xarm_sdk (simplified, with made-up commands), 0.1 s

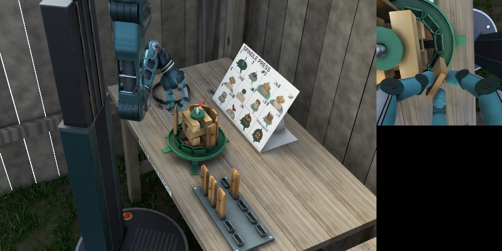R 177 167 205, 9 -17 -98, -100 -3 -9, 16, tips 0 -15 153, 15 9 154, -15 9 154. Base. Camera 506 -1269 1302, -15 76 -63, 98 19 1
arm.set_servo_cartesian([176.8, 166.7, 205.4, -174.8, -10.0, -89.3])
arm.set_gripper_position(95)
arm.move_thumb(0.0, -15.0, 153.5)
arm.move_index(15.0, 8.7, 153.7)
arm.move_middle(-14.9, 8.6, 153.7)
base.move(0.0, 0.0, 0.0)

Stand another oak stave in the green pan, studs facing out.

arm.set_servo_cartesian([179.7, 167.3, 204.3, -174.8, -9.9, -89.3])
arm.set_gripper_position(9)
arm.move_thumb(0.0, -2.4, 147.7)
arm.move_index(7.6, 4.0, 150.1)
arm.move_middle(-7.5, 4.0, 150.1)
base.move(-0.2, 0.0, 0.0)
